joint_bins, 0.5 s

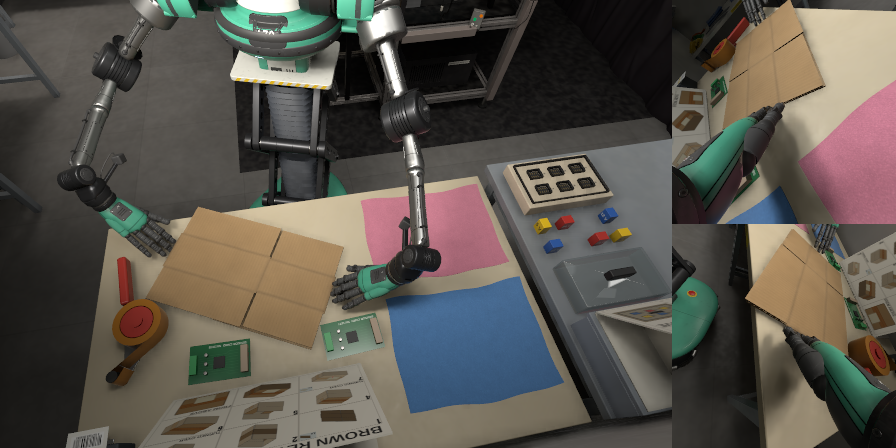R joints 25 45 -26 77 74 -73 -68, 463 -325 810, -5 -17 -98, 33 93 -17, 26, tips 56 104 74, 26 140 101, 4 150 105, -18 145 97, -40 120 88. L joints 48 27 -25 37 67 -80 -93, 541 320 806, -3 13 -99, -16 98 14, 28, tips 56 -104 74, 27 -144 97, 3 -151 104, -18 -145 98, -39 -121 88. Torso joints 340. Base. Camera 898 269 1711, -51 -7 -86, -14 99 0

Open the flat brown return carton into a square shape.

128 128 128 130 127 127 131 79 128 128 128 128 128 128 128 130 126 128 128 128 128 128 128 128 128 128 128 128 128 128 80 128 128 128 128 128 128 129 125 124 128 128 128 128 128 128 128 128 128 128
